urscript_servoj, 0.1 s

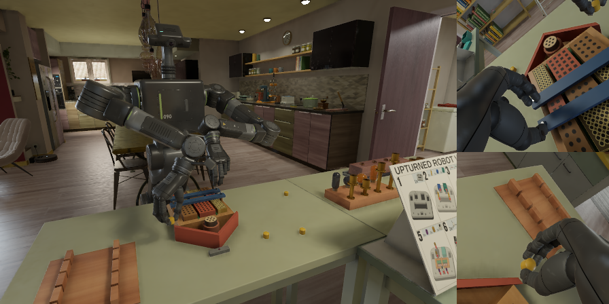R joints 94 18 -120 87 -107 91 -34, 496 -170 86, 0 0 -100, 28 -96 0, 11, tips 16 33 124, 23 59 126, 6 58 125, -10 41 57, -22 41 51. L joints 55 30 -78 130 24 -98 80, 362 41 119, 1 -2 -100, -99 11 -2, 35, tips 15 -22 124, 24 -72 125, 6 -72 125, -10 -40 66, -21 -39 60. Torso joints 356. Base. Camera 1147 -336 462, -84 47 -26, 49 87 -1
servoj([1.6416, 0.3183, -2.1027, 1.5262, -1.8692, 1.5934, -0.5874]) # right
rq_move(226) # right
set_thumb([0.016, 0.033, 0.124]) # right
set_index([0.023, 0.059, 0.126]) # right
set_middle([0.006, 0.058, 0.125]) # right
set_ring([-0.010, 0.041, 0.057]) # right
set_little([-0.022, 0.041, 0.051]) # right
servoj([0.9649, 0.5175, -1.3669, 2.2623, 0.4116, -1.7104, 1.3977]) # left
rq_move(162) # left
set_thumb([0.015, -0.022, 0.124]) # left
set_index([0.024, -0.072, 0.125]) # left
set_middle([0.006, -0.072, 0.125]) # left
set_ring([-0.010, -0.040, 0.066]) # left
set_little([-0.021, -0.039, 0.060]) # left
set_torso([0.356])
set_base([0.000, 0.000, 0.0000])

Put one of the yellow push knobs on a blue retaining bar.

servoj([1.6993, 0.3436, -2.0838, 1.7294, -1.8480, 1.6547, -0.4983]) # right
rq_move(255) # right
set_thumb([0.016, 0.042, 0.122]) # right
set_index([0.023, 0.055, 0.124]) # right
set_middle([0.006, 0.052, 0.123]) # right
set_ring([-0.010, 0.043, 0.056]) # right
set_little([-0.022, 0.042, 0.050]) # right
servoj([0.9690, 0.7108, -1.3469, 2.3140, 0.4614, -1.5707, 1.3277]) # left
rq_move(161) # left
set_ring([-0.010, -0.040, 0.065]) # left
set_little([-0.021, -0.039, 0.059]) # left
set_torso([0.357])
set_base([0.000, 0.000, -0.0002])
